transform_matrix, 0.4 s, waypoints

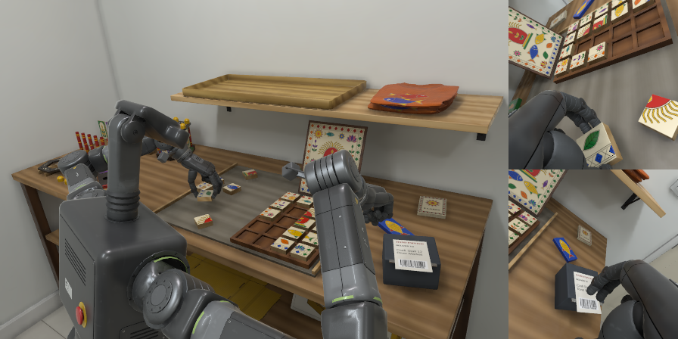R 449 -322 1010, 17 3 -99, 97 17 17, 54, tips 15 12 124, 24 81 126, 6 82 125, -10 40 66, -22 39 59. L 446 302 871, 0 1 -100, -69 72 0, 44, tips 15 -17 124, 24 -75 125, 7 -76 125, -9 -40 59, -21 -40 53. Base. Camera -107 -731 1450, 54 74 -40, 78 -62 -9
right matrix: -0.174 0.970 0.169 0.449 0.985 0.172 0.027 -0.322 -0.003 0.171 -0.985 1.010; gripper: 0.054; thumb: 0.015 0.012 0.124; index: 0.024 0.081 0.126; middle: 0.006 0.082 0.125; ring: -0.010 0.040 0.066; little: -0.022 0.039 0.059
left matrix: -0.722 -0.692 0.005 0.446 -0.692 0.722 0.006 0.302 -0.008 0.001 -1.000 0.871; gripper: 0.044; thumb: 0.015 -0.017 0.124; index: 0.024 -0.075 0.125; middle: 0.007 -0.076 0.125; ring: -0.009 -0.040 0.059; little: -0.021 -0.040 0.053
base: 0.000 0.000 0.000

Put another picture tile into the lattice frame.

right matrix: -0.174 0.970 0.170 0.449 0.985 0.172 0.028 -0.322 -0.002 0.172 -0.985 1.010; middle: 0.006 0.081 0.125; little: -0.021 0.039 0.059
left matrix: -0.367 -0.930 0.013 0.448 -0.930 0.367 0.002 0.183 -0.007 -0.011 -1.000 0.872; gripper: 0.029; thumb: 0.016 -0.028 0.122; index: 0.023 -0.070 0.124; middle: 0.006 -0.070 0.124; ring: -0.010 -0.042 0.057; little: -0.021 -0.041 0.052
